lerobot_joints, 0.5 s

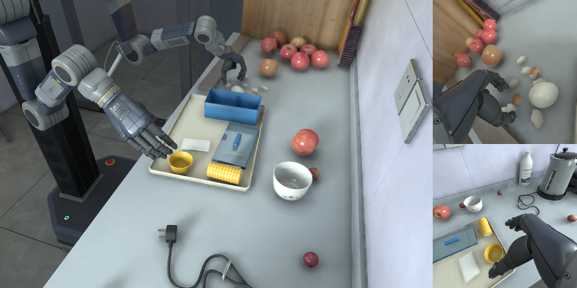R joints 10 6 7 124 10 -83 44, 469 -249 149, 39 48 -79, 72 -70 -7, 96, tips 15 -12 123, 21 106 124, 4 106 125, -13 107 122, -28 104 102. L joints 1 21 -6 89 -27 -86 49, 532 263 30, 0 0 -100, -67 -74 0, 54, tips 15 -13 124, 24 -81 125, 6 -81 125, -10 -40 66, -21 -39 59. Torso joints 564. Base. Camera 743 -773 624, -19 73 -66, 96 27 3
{"right_j1.pos": 10.4, "right_j2.pos": 5.7, "right_j3.pos": 7.0, "right_j4.pos": 124.3, "right_j5.pos": 10.3, "right_j6.pos": -83.0, "right_j7.pos": 43.9, "right_grip.pos": 100, "right_thumb_x.pos": 14.9, "right_thumb_y.pos": -12.0, "right_thumb_z.pos": 123.1, "right_index_x.pos": 21.1, "right_index_y.pos": 105.6, "right_index_z.pos": 124.2, "right_middle_x.pos": 3.9, "right_middle_y.pos": 106.3, "right_middle_z.pos": 125.3, "right_ring_x.pos": -12.6, "right_ring_y.pos": 106.7, "right_ring_z.pos": 121.6, "right_little_x.pos": -28.2, "right_little_y.pos": 104.4, "right_little_z.pos": 102.2, "left_j1.pos": 0.9, "left_j2.pos": 20.7, "left_j3.pos": -5.6, "left_j4.pos": 89.3, "left_j5.pos": -26.8, "left_j6.pos": -85.7, "left_j7.pos": 48.8, "left_grip.pos": 56, "left_thumb_x.pos": 14.9, "left_thumb_y.pos": -12.6, "left_thumb_z.pos": 124.2, "left_index_x.pos": 23.6, "left_index_y.pos": -80.9, "left_index_z.pos": 125.3, "left_middle_x.pos": 6.0, "left_middle_y.pos": -81.3, "left_middle_z.pos": 125.1, "left_ring_x.pos": -9.8, "left_ring_y.pos": -40.0, "left_ring_z.pos": 65.6, "left_little_x.pos": -21.5, "left_little_y.pos": -39.3, "left_little_z.pos": 59.3, "t1.pos": 563.9, "forward.pos": 0.0, "left.pos": 0.0, "turn_left.pos": 0.0}

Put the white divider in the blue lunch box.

{"right_j1.pos": 10.4, "right_j2.pos": 5.6, "right_j3.pos": 7.0, "right_j4.pos": 124.3, "right_j5.pos": 10.2, "right_j6.pos": -82.9, "right_j7.pos": 43.9, "right_grip.pos": 100, "right_thumb_x.pos": 14.9, "right_thumb_y.pos": -12.0, "right_thumb_z.pos": 123.1, "right_index_x.pos": 21.1, "right_index_y.pos": 105.6, "right_index_z.pos": 124.2, "right_middle_x.pos": 3.9, "right_middle_y.pos": 106.3, "right_middle_z.pos": 125.3, "right_ring_x.pos": -12.6, "right_ring_y.pos": 106.7, "right_ring_z.pos": 121.6, "right_little_x.pos": -28.2, "right_little_y.pos": 104.3, "right_little_z.pos": 102.2, "left_j1.pos": 2.7, "left_j2.pos": 23.8, "left_j3.pos": -7.9, "left_j4.pos": 92.5, "left_j5.pos": -25.7, "left_j6.pos": -91.6, "left_j7.pos": 46.7, "left_grip.pos": 56, "left_thumb_x.pos": 15.0, "left_thumb_y.pos": -13.1, "left_thumb_z.pos": 124.1, "left_index_x.pos": 23.6, "left_index_y.pos": -80.8, "left_index_z.pos": 125.4, "left_middle_x.pos": 5.9, "left_middle_y.pos": -81.4, "left_middle_z.pos": 125.1, "left_ring_x.pos": -9.8, "left_ring_y.pos": -40.0, "left_ring_z.pos": 65.0, "left_little_x.pos": -21.0, "left_little_y.pos": -39.2, "left_little_z.pos": 58.6, "t1.pos": 564.3, "forward.pos": -0.1, "left.pos": 0.0, "turn_left.pos": 0.0}
